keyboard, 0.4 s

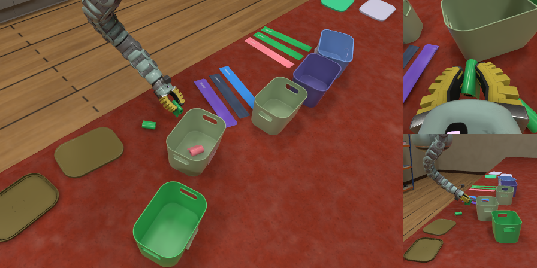R -1 997 945, 67 53 -53, -63 2 -78, 20. Camera 1099, 8 78 63, 100 -10 0

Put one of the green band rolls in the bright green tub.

> d3 r75 s7 k1 e2 l2 x2
